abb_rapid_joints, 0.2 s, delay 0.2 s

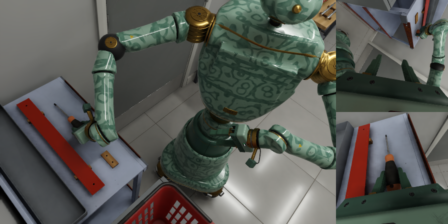R joints 83 55 -106 79 101 -125 8, 435 -536 936, -28 -68 -68, -92 39 -2, 33. L joints 57 36 -69 126 93 -61 97, 334 -36 1036, -4 -80 -60, 8 -60 79, 56. Torso joints 379. Base. Camera 870 -167 1838, -58 -7 -81, -31 94 14
T_ROB_R: MoveAbsJ [82.7,54.9,-105.6,79.1,101.4,-125.1,7.7], vmax, fine, tool0;
T_ROB_R: g_MoveTo 32.8;
T_ROB_L: MoveAbsJ [57.4,36.2,-69.0,125.6,92.8,-61.4,97.2], vmax, fine, tool0;
T_ROB_L: g_MoveTo 56.0;
Set_torso [379.2];
Set_base [0.0,0.0,0.0];

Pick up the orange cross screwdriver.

T_ROB_R: MoveAbsJ [83.6,55.4,-105.7,80.1,102.6,-126.6,8.3], vmax, fine, tool0;
T_ROB_R: g_MoveTo 0.0;
T_ROB_L: MoveAbsJ [57.4,36.2,-69.0,125.6,92.7,-61.4,97.2], vmax, fine, tool0;
